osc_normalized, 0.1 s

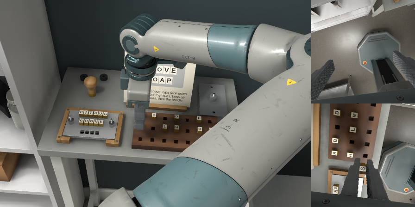R 536 -225 984, 0 -1 -100, -99 -13 0, 14. L 331 161 1233, 0 0 -100, 0 -100 0, 128. Camera 6 -332 1611, 69 9 -72, 19 -98 6

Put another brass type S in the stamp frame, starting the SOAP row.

[-0.010, 0.136, 0.000, 0.000, 0.000, 0.000, 0.89, 0.000, 0.000, 0.000, 0.000, 0.000, 0.000, -1.00]
